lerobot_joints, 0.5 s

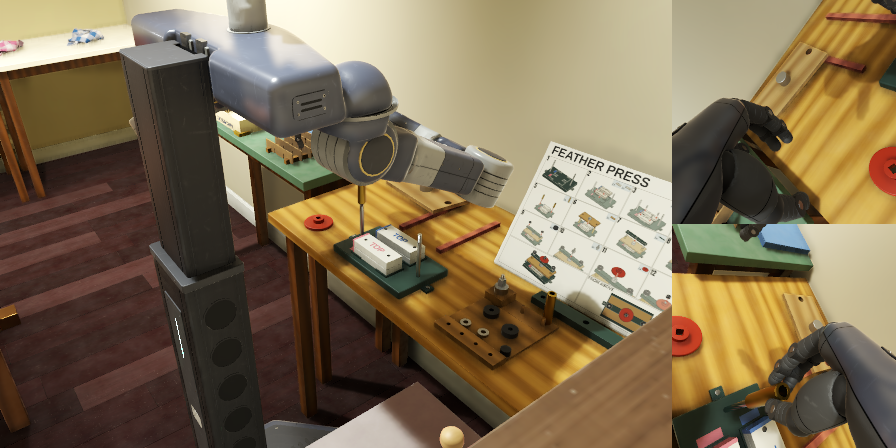R joints -2 65 -83 102 35 -82 59, 360 148 190, -1 -1 -100, 76 65 -1, 11, tips 15 31 125, 24 57 125, 7 56 125, -10 43 56, -22 42 51. L joints 107 61 -83 113 80 -72 -24, 371 373 202, 1 0 -100, -91 42 -1, 52, tips 15 -13 124, 24 -80 125, 6 -80 125, -10 -40 66, -22 -40 59. Torso joints 644. Base. Camera -395 -868 807, 48 72 -51, 82 -57 -3
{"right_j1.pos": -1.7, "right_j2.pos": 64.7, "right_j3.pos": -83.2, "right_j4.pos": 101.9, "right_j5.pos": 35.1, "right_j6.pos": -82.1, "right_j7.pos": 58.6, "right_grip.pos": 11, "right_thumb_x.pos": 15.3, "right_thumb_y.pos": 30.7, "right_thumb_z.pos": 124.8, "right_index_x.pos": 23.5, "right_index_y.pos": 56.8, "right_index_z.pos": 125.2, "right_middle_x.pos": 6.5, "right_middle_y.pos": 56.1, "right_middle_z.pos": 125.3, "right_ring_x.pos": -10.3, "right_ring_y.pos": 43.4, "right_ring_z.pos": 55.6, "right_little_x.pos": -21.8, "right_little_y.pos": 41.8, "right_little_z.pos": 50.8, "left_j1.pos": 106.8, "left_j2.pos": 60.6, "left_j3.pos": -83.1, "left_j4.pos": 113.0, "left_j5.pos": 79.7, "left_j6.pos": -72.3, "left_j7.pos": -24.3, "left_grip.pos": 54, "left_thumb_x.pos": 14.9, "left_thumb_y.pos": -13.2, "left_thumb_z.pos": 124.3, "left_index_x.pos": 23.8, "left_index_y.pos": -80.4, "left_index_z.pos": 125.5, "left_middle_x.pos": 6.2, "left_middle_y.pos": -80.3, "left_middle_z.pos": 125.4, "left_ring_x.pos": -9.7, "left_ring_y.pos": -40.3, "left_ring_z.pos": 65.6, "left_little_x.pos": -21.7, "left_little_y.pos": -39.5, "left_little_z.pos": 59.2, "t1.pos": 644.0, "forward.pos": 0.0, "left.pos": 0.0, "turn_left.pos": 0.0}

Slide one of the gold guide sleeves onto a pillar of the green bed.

{"right_j1.pos": 0.1, "right_j2.pos": 56.9, "right_j3.pos": -92.8, "right_j4.pos": 95.7, "right_j5.pos": 25.6, "right_j6.pos": -72.1, "right_j7.pos": 60.6, "right_grip.pos": 0, "right_thumb_x.pos": 15.5, "right_thumb_y.pos": 43.6, "right_thumb_z.pos": 121.5, "right_index_x.pos": 23.0, "right_index_y.pos": 51.3, "right_index_z.pos": 123.5, "right_middle_x.pos": 6.2, "right_middle_y.pos": 49.2, "right_middle_z.pos": 122.4, "right_ring_x.pos": -10.6, "right_ring_y.pos": 43.7, "right_ring_z.pos": 55.3, "right_little_x.pos": -21.3, "right_little_y.pos": 41.5, "right_little_z.pos": 51.4, "left_j1.pos": 106.9, "left_j2.pos": 60.5, "left_j3.pos": -83.3, "left_j4.pos": 112.9, "left_j5.pos": 79.5, "left_j6.pos": -72.2, "left_j7.pos": -24.5, "left_grip.pos": 54, "left_thumb_x.pos": 14.9, "left_thumb_y.pos": -12.6, "left_thumb_z.pos": 124.3, "left_index_x.pos": 23.8, "left_index_y.pos": -80.2, "left_index_z.pos": 125.5, "left_middle_x.pos": 6.2, "left_middle_y.pos": -80.1, "left_middle_z.pos": 125.4, "left_ring_x.pos": -9.7, "left_ring_y.pos": -40.3, "left_ring_z.pos": 65.5, "left_little_x.pos": -21.2, "left_little_y.pos": -39.6, "left_little_z.pos": 58.7, "t1.pos": 645.3, "forward.pos": 0.0, "left.pos": 0.0, "turn_left.pos": 0.0}
